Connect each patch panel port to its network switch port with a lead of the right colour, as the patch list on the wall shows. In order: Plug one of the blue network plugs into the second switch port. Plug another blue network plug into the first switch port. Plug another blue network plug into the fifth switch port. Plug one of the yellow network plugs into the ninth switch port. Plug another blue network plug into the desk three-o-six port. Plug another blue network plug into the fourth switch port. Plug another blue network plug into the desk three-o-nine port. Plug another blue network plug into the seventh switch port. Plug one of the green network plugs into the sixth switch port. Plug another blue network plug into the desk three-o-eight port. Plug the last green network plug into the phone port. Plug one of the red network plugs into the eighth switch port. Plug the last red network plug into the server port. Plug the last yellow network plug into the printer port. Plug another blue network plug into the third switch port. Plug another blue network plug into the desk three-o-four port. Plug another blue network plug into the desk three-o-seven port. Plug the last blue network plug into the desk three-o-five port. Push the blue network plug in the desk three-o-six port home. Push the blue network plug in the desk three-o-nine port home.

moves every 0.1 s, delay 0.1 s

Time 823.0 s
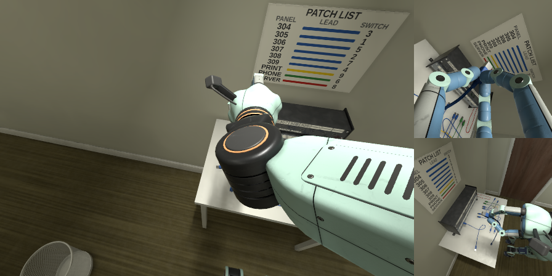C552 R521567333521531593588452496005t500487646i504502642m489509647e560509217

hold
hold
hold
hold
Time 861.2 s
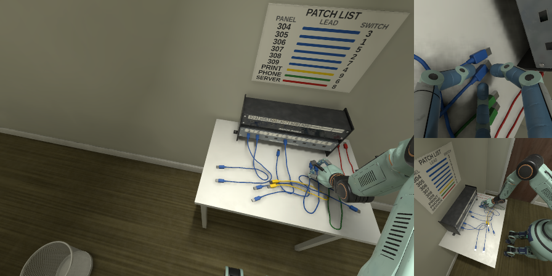C552 R623687349514570569592464517024t500481646i518510647m482510646e594560287

Rt500499501
hold
Rt500498502
Rt500497502
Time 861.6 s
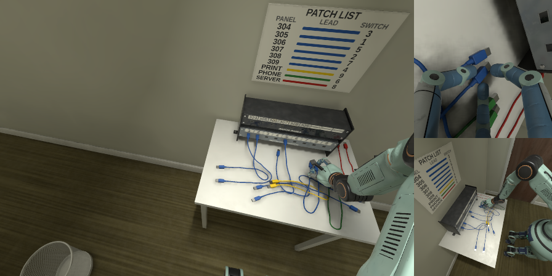C552 R623688349514570569592464517024t500482646i518510647m482510646e594560288

hold
Rt500503501i495497500m503498500
R500503501
R500504501t500504501m504498501
Rt500503501i496498500m503498501
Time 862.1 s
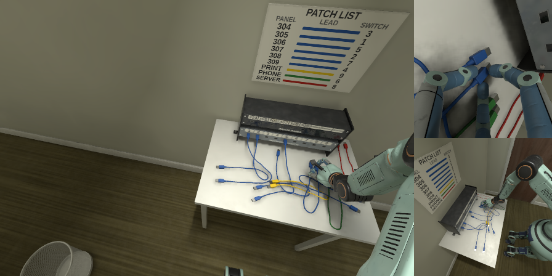C552 R623688349514570570592464517016t500486646i514508647m485509646e594561288

Rt500501499i497498498m502497498
Rt500503498i493496496m506494496
Rt500506496i491495494m509492493
hold
